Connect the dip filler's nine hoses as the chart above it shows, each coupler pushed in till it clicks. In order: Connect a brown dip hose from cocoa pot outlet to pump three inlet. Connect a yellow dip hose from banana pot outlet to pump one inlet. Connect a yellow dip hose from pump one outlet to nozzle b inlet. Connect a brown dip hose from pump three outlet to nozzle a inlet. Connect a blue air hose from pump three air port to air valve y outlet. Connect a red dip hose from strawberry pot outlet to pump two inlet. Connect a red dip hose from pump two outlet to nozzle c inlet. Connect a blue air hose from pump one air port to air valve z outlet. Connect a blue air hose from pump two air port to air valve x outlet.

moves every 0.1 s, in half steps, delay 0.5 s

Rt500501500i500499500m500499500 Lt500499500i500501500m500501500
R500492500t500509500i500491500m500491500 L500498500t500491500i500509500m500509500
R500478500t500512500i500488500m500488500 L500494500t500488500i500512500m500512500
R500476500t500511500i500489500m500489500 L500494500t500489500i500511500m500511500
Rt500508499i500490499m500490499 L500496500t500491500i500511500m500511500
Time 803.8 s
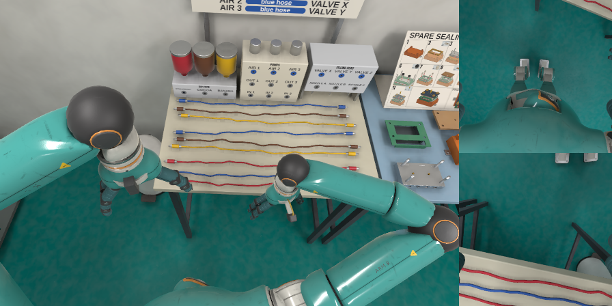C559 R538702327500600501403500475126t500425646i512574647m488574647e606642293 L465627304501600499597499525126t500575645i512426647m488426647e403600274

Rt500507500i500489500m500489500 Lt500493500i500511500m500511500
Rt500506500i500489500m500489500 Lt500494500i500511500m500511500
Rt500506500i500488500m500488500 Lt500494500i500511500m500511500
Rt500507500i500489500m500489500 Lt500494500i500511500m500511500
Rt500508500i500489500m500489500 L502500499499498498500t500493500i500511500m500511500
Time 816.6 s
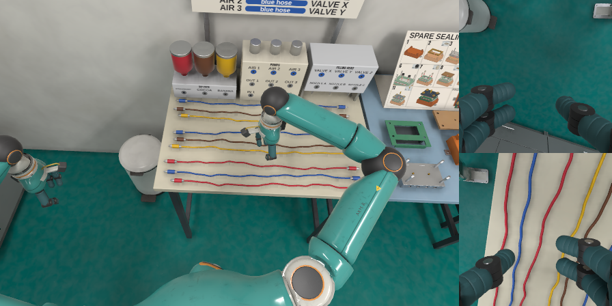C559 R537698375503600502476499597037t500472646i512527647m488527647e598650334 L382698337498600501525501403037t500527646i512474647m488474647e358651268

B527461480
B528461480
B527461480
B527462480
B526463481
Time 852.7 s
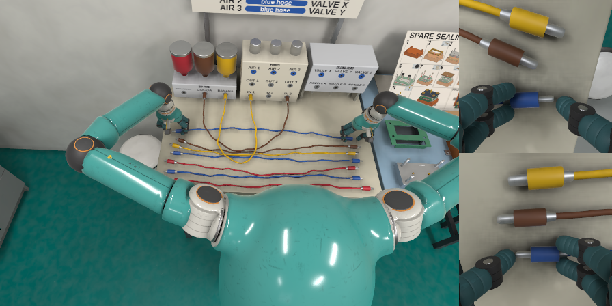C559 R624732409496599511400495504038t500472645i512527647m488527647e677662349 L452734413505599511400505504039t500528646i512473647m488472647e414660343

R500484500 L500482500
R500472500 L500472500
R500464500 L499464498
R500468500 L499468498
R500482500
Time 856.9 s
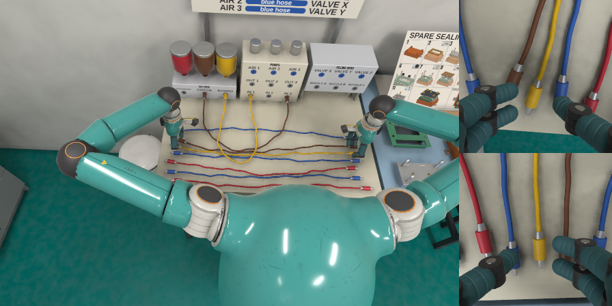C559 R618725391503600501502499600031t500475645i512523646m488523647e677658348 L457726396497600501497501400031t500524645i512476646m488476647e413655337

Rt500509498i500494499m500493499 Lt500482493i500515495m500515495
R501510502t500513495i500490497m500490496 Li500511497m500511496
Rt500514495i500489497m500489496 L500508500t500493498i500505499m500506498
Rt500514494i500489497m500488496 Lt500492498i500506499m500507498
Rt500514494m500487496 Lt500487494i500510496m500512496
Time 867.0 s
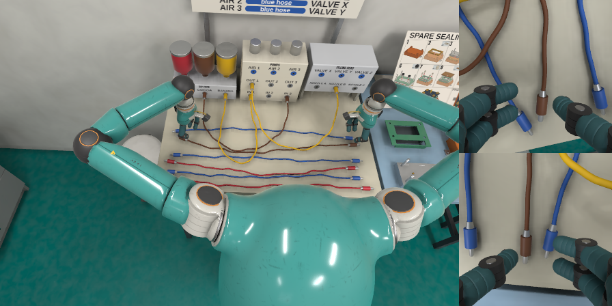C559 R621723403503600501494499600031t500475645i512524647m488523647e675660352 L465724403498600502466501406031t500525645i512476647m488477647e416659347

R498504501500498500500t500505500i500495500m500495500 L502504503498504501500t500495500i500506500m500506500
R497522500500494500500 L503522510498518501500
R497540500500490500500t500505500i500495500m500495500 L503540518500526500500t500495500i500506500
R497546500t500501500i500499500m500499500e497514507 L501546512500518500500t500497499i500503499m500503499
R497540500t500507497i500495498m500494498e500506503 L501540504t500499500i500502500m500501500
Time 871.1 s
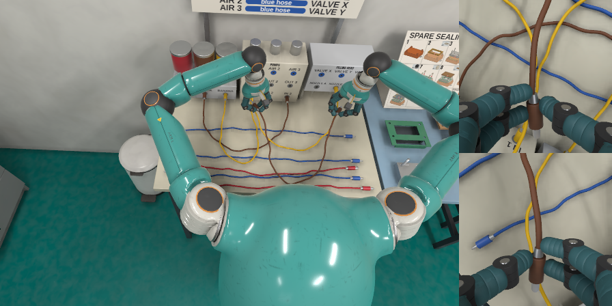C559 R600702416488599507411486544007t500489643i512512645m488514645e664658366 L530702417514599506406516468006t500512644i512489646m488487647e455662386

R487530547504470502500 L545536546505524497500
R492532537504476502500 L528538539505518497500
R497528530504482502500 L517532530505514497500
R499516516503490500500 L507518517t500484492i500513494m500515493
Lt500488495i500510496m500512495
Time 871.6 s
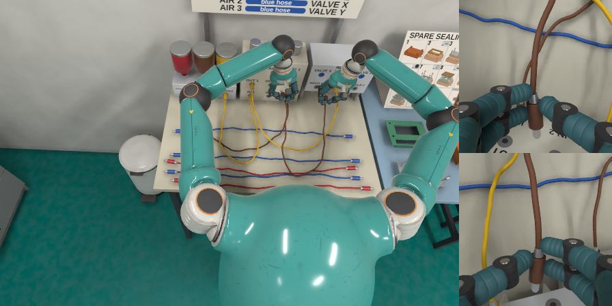C559 R594704431483598506402482510007t500489643i512512645m488514645e654662375 L555705433519598504402520495006t500512644i512489646m488487647e481663393

hold
hold
R502500513503500500500t500517492i500486495m500484494e495492503 L499502508497504500500t500486493i500511495m500513494
R502500523t500518491i500485494m500483493 L497502517497506500500t500485493i500512495m500514494
R502500523 L499500516t500484493
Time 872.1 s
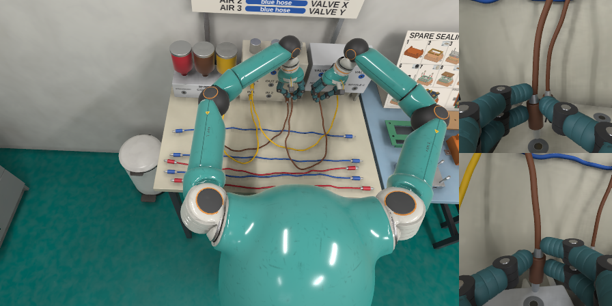C559 R592712440481598505402481489007t500489643i512512645m488514645e648667380 L563713442523597504403522511006t500512644i512489646m488487647e492667393

R500500517t500519490i500484493m500482492 L499500513500502500500
R499498516 L500500514
R500500514 L500500514
L501500509
Lt500483492i500514494m500516494
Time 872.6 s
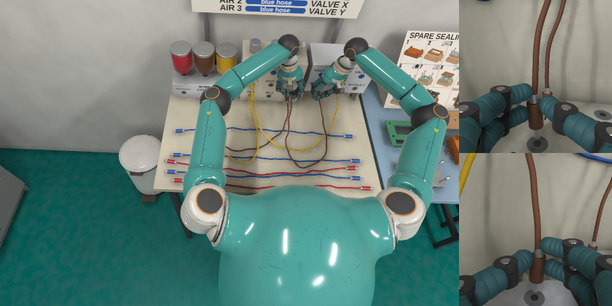C559 R592711443480598506402481489006t500490643i512512645m488514646e647666381 L563713444523597502403522513007t500512644i512489646m488487647e494667393

L499500506t500481490i500516492m500518492
Lt500479488i500518491m500519491
R500498507t500521489i500482492m500480491 L500500507t500475486i500520490m500522489
R500498517503500500500t500523487i500481491m500479490 L500498517507500500500t500474485i500522489m500524488
R500498527504500499500m500478490 L501498526512500499500
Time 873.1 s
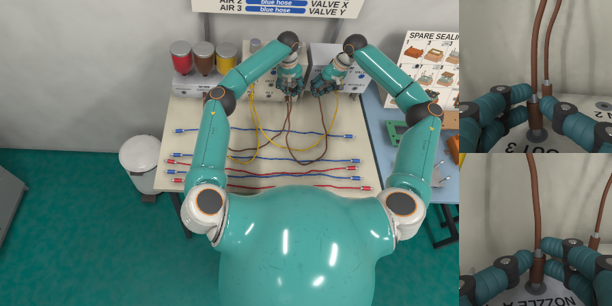C559 R592712446480598506402481489006t500490643i512512645m488514646e644666382 L563713446523597501404522514007t500512645i512489646m488487647e497667393

R500500524504500499500i500480491 L500498524
R499500523 L499500526
R500502520 L500502524
L501502519504498499500
R501500504 L502502506
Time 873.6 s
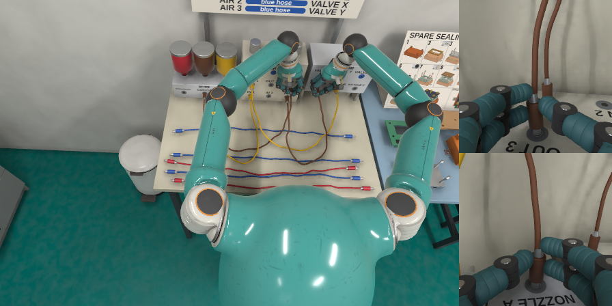C559 R592711447480598506402481489006t500490643i512512645m488514646e644666382 L563713447523597503404522515006t500511644i512489646m488488647e497666393

R500500497 L502502499
R500500497 L500502497500500500500
hold
hold
hold
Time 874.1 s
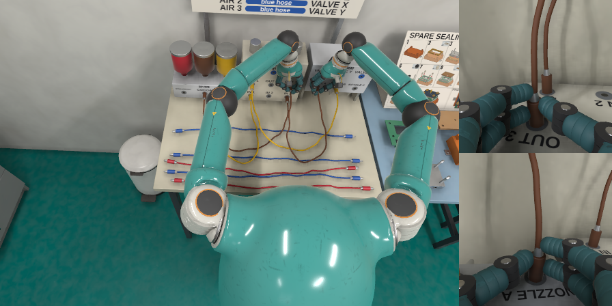C559 R592711448481598507402482489006t500490643i512512645m488513646e643666383 L563712448523597506404522515005t500511644i512490646m488489646e497666393

R500500500t500515492i500487494m500485493 Lt500482490i500513493m500515492
Rt500499499i500501499m500499498 L501502502t500499498i500498498m500500498
Rt500487502i500510501m500509500 Lt500512501i500488500m500489500
R500500500t500485503i500512502m500511501 Lt500514502i500486501m500488501
Rt500485503i500512501m500511501 Lt500515502i500487502m500487501
Rt500494502i500505501m500505501 Lt500506501i500494501m500494500
Rt500499500 Lt500501500m500499500
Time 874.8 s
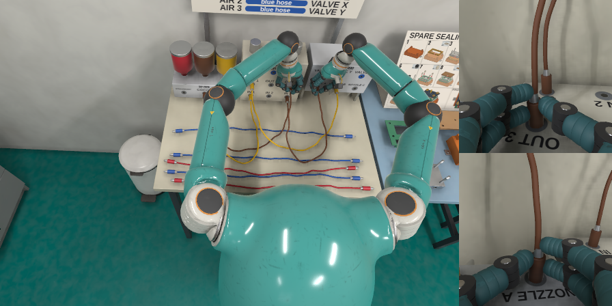C559 R592711448481598508402482489006t500489643i512512645m488513646e644666382 L562713448523597506404522515006t500511644i512490646m488488646e496666393

Ri500499500m500499500 Li500501500
hold
R502496499 L498496497
R506472488 L491472487500498500500
R511450475498504501500 L479448478500496500500
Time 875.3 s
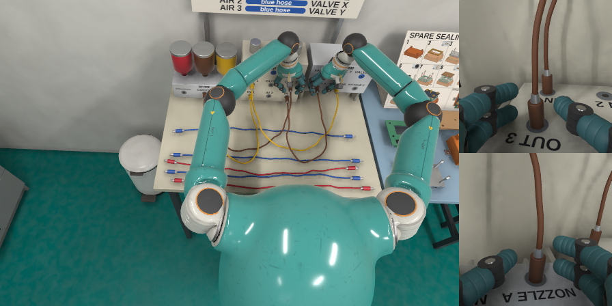C559 R592711448481598508402482489033t500474646i512524647m488524647e644666382 L563713448523597506404522515033t500526646i512476647m488475646e496667393

R517452466497516500500 L455448468498484501500e438472500
R520474463496528498500 L434468463494470502500e417482498
R517490466496534498500 L425488467494464502500
R517504468494536499500e529492479 L426500472494464502500
R519504472494536499500 L427500474494464502500
R519506472496536498500 L427506474492462503500
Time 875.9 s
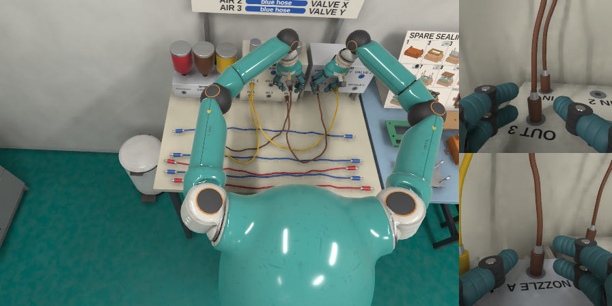C559 R594704445480598508402481491031t500475645i512524647m488524647e647663380 L560706445523597507403522513032t500525645i512477647m488476647e488663393

R519510472495536496500 L427510476492462503500
R517508473493536497500 L427510476494462502500
R517508473494536499500 L427510476494462502500
R517508473496536498500 L428510478494464502500
R519508474496536498500 L429508477494464502500e443494472
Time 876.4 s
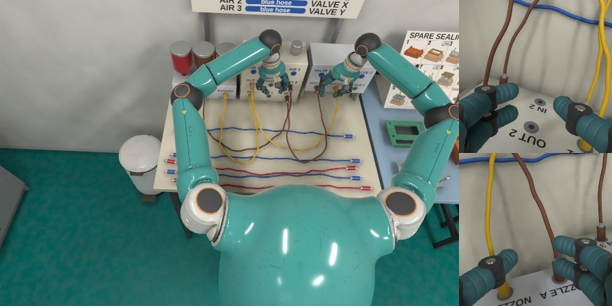C559 R598703437484598510404483520031t500475645i512524647m488524647e654661375 L542703438518598510404520483031t500525645i512477647m488477647e471662391

R519508474494536499500 L427508476494462502500
R519508474494536499500 L427510476495462503500
R519508474496536498500 L428512478493464505500
R517510476496536498500 L428512478492464503500
R517514476496536498500 L429516480494462502500
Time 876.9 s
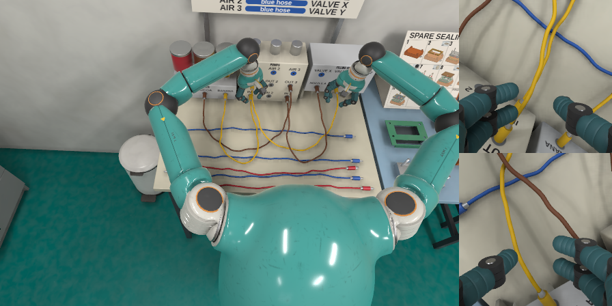C559 R604705429491599510417486554031t500475645i512524647m488524647e661660370 L520706430512599511417516447031t500525645i512477647m488477647e450663383

R517520478496534498500 L428520482494462502500
R518524480496536498500e511498487 L427524483495462503500
R519530482494536499500e511500487 L427530483495462503500
R519532482494536499500e512504486 L428532485494464502500
R519532482496536498500 L427534488494464502500
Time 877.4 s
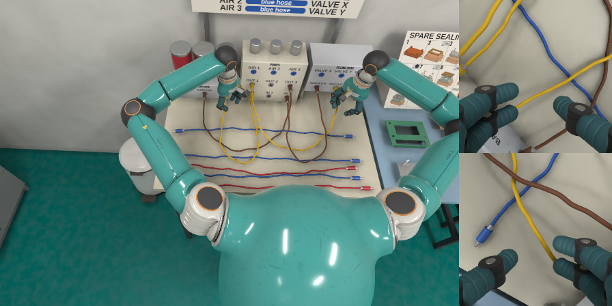C559 R608707423495599509437489577031t500475645i512524647m488524647e664660366 L502708424507599509437511423031t500525645i512477647m488477647e439663376

R517532483495536496500 L426534486495462503500
R518534484495536496500 L428532485495462503500e472490461
R518532484496534498500 L429532487497464502500e474488460
R517530483497534500500 L432532487497464502500e476494463
R516530484496530498500 L439530487496468501500e482500471
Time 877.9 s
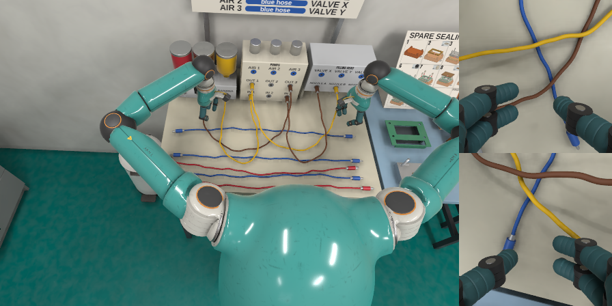C559 R613714417499600506466494594031t500475645i512524647m488524647e668660362 L483715419502600506468506406031t500525645i512477647m488477647e427663365

R509518491497518500500 L463516492496482501500e488504484
R503504498e502502499 L484504499498494501500e498498494
Le500502500
hold
hold
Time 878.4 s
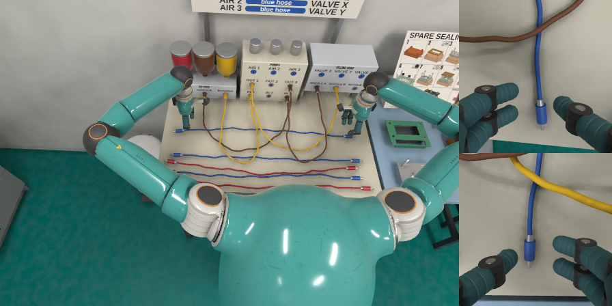C559 R618723413502600502499498600031t500475645i512524647m488524647e670662359 L464724415498600502502502400031t500525645i512477647m488477647e420662354

hold
hold
L503498500
R501498502
hold
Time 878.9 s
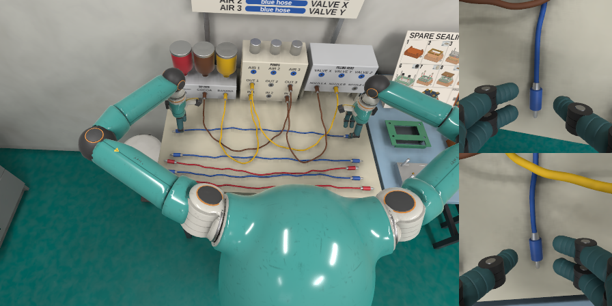C559 R619725411502600501507499600031t500475645i512524647m488524647e671663359 L459726414497600500510500401031t500525645i512477647m488477647e419662352

hold
hold
R499526498500498500500t500505500i500495500m500495500 L497526500500498500500t500495500i500505500m500505500
R497550500500494500500 L493550497500494500500
R497552500t500505500i500495500m500495500 L495552496t500495500i500505500m500505500
R500534500i500498499m500498499 L497534500t500498499i500502499m500502499
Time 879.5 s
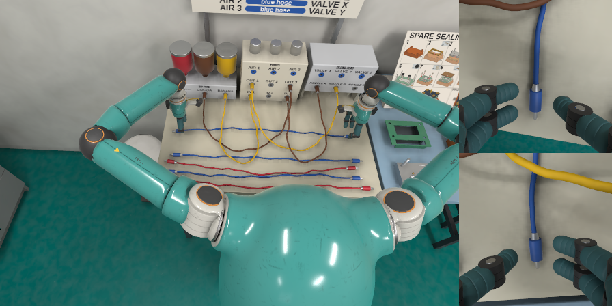C559 R619725412502600501506499600031t500475645i512524647m488524647e671663359 L459726414497600500510500401031t500525645i512477647m488477647e419662353

R500518500t500509497i500493498m500493498 L500516500t500491497i500507498m500507498
Rt500503499i500498499m500498499 L500510500t500497499i500502499m500503499
Rt500509497i500493498m500493498 Lt500491497i500507498m500507498
Rt500513495i500490497m500490497 Lt500486495i500511496m500511496
Rt500514495i500489497m500490497
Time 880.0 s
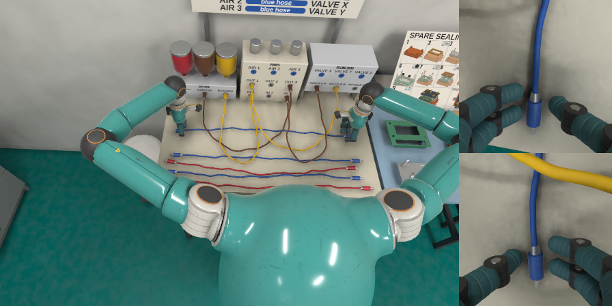C559 R619733412502600501504499600021t500480645i512519646m488519646e671666359 L458734414497600500513500401021t500520645i512482646m488481647e418665353

Rt500514494i500489497m500488496 Lt500486495i500511497m500512496
R500502497t500514494m500488496 L500502500t500486494i500511496m500513496
R498482497t500514494i500489496m500487496 L502480499
R494456492t500514494 L505454494t500486493i500512495m500514495
R492436469t500512495i500490496m500488496 L505434469
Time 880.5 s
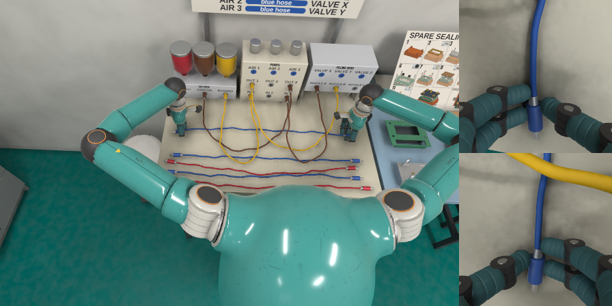C559 R619734412502600501504499600008t500488643i512512644m488514644e671667359 L458735414497600500513501401008t500512642i512488644m488486645e418665353

R493432439t500509497i500492498m500491497 L503432439
R497436416t500509496 L501434416
R497444406t500511495i500491497m500489496 L500442407
R496448402t500514494i500489495m500487495 L499446402
R497448404497500500500t500515493i500487495m500485495 L500444404499502498500
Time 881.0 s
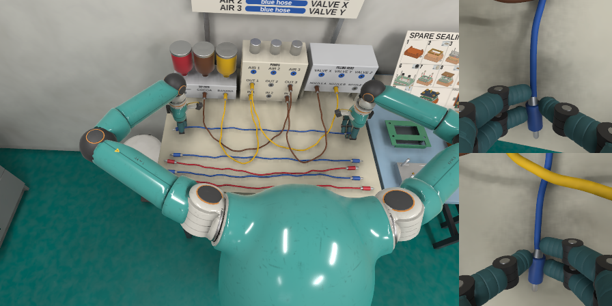C559 R618726409502600501504499600007t500489643i512512645m488514646e672663358 L459727412497600500513501401007t500511643i512488645m488487645e417662350

R497444416497492500500t500516492i500486494m500485494 L514440416500508497500
R495442437497484500500t500516492 L531440436500516497500
R495450479497476500500m500484493e499480491 L549448480503526498500
R495458521498468501500e490488514 L563458516505534497500
R496464542498464501500t500514493i500488495m500486494 L571466538505538494500
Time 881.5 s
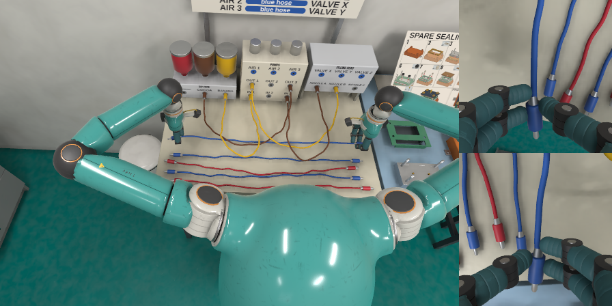C559 R617710385503600502504498600006t500489643i512512646m488513646e678654344 L459711388497600501512502401007t500511643i512489645m488487645e413649330

R497466547499464498500t500511496i500491497m500489496 L570466543505538494500e522514583
R495468545502466499500 L570466543507538495500
R495468545502466499500 L569466542508538494500
R495468545500464500500t500512495i500490496 L569468542508536494500
R495468545500464500500 L570466543508536494500
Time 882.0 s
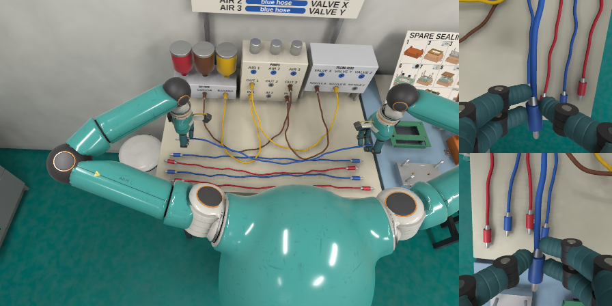C559 R616698380502600502483499599006t500489643i512511646m488513646e678649341 L471698383500600505491505401007t500511643i512489645m488487645e413647330

R497470547502464499500 L572470542508538494500
R497472547502466499500 L573472544508538494500
R495480548502466499500 L576480544508538494500
R495488548500464500500 L580488546508536494500
R496498550500464500500e478500528 L585498547508536494500
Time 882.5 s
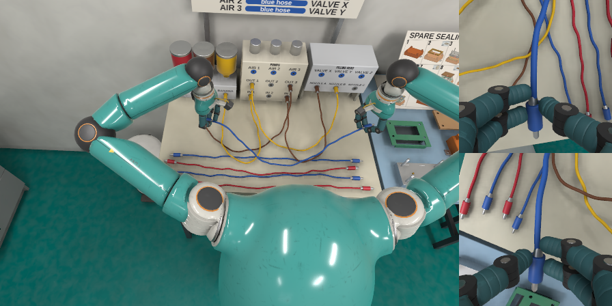C559 R614689393502600502449499586007t500489644i512512646m488514646e673650352 L492689396509599510455513412007t500511643i512488645m488487645e423651356

R494504551502466499500e481494521 L588502548508536494500
R494506551502466499500e481494521 L588506548508538494500
R494506551502464499500e479498522 L588506548508538494500
R496506552503464500500 L589504549508536494500
R496508552500466500500 L589508549508536494500
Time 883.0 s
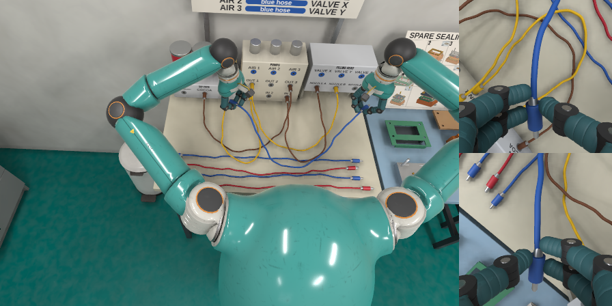C559 R613684405502600503426499568007t500489644i512512646m488514646e668650359 L511684407517598512431521431007t500511643i512488645m488487645e435653371

R496504552502466499500 L589506549510536493500e575504530
R494506551502464499500 L589506549510536493500
R494510551502464499500m500488496 L585508550510538493500
R496516550500466500500 L576518549508536494500
R496522550500468500500 L559526549508534494500
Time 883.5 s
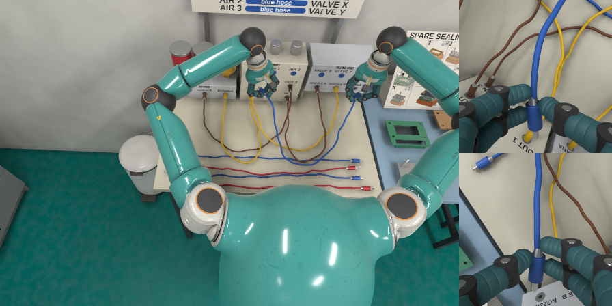C559 R612686419501600504408499540007t500489644i512512646m488514646e662650366 L535686421526596511413528460007t500511643i512488645m488487645e454657385

R498530546502472499500 L541536544508530494500
R498530536503476500500 L527538537507524495500
R498524528503482500500 L517532530505518497500
R499514516502490499500 L509518516503510498500
hold
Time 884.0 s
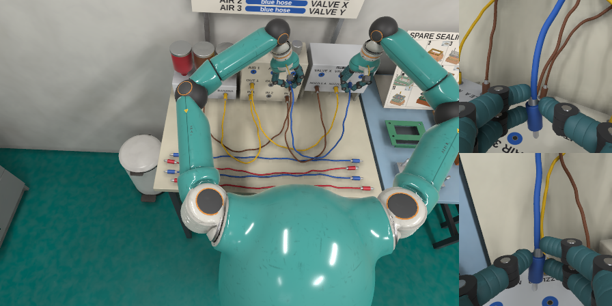C559 R611689434500600504400500506007t500489644i512512646m488513647e653653374 L559690435534594506406535497007t500511643i512488645m488487646e480660392

hold
hold
hold
hold
L498500501
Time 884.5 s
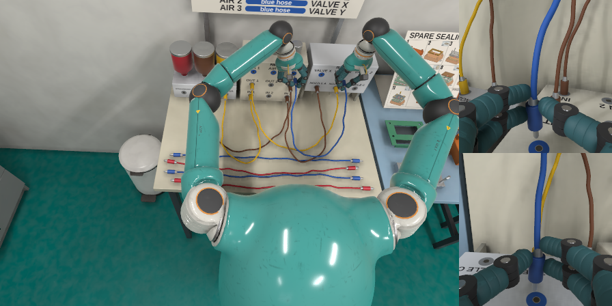C559 R610695440500600505400500492007t500489644i512512646m488513647e650656377 L563697441538593504408537511007t500511643i512488645m488487646e486664393

R500502500
hold
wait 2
R499498508498494501500t500514493i500488495m500486494 L499504508504502499500t500482492i500515494m500517493
R498498518498490501500t500515493i500487495 L498506518507502500500t500482491
R500498520497492500500m500485494 L498504521506502501500
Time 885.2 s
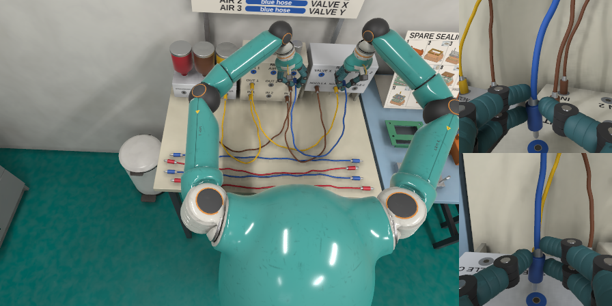C559 R610695440500600506400500493007t500489644i512512646m488513647e650656377 L563697441538593504408537511007t500511643i512488645m488487646e485664393

R499500516 L500500517t500481491i500516493m500518493
R500500514 L500498514m500518492
R500500514 L500500514
R500498510
Rt500516492i500486493m500484493 Lt500481490i500518492m500519492
Rt500519491i500484493m500482493
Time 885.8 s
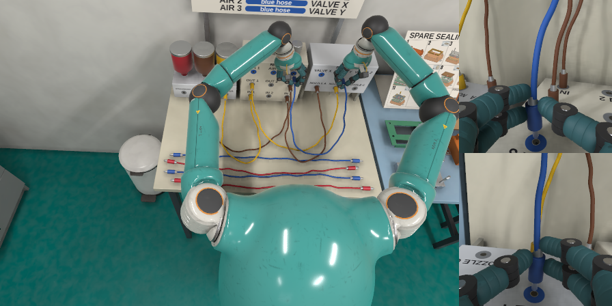C559 R610695443500600504401500488006t500489644i512512646m488513647e646656379 L562698445538592507408536514006t500511643i512488646m488486646e487664393

Rt500521489i500482491m500481491
R500500507t500524487i500480490m500478490 L501500509t500478488i500520491m500521491
R500500517t500526485i500478489m500476488 L501500519t500477487i500521490m500522490
R500500527 L501500529t500476486m500523489
R500502527 L501502529502498499500i500521489
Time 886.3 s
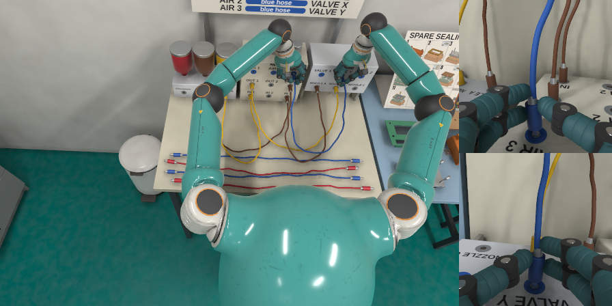C559 R610695445500600503401500488006t500489644i512512647m488513647e645656380 L562698446537592507408536514006t500510643i512488646m488486646e488663393

R500502524503500500500 L501502529
L500504527
R500504514 L500504524
R500504507 L500504517
R502504499 L500504510
